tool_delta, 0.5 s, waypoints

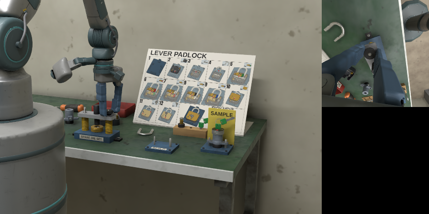R -180 420 1576, 1 100 -1, -83 0 -55, 28. Base. Camera 518, 0 25 97, 100 -1 0

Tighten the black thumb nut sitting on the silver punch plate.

R490500499500498563511
